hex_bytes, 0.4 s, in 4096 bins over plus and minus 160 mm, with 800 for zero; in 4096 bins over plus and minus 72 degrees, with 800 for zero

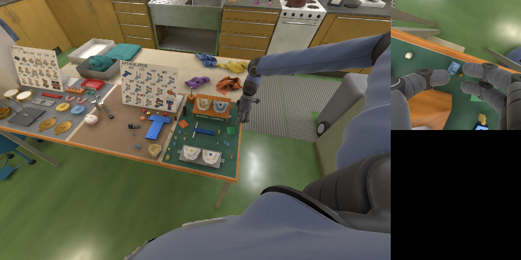R 289 769 693, -1 100 0, 4 0 -100, 17, tips 0 -21 159, 15 19 160, -15 19 160. Base. Head -20 52. Camera 817, 0 79 61, 100 0 0

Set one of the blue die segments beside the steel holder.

8657FF93A8088027F1E24800800800800800800800800800800800800800800
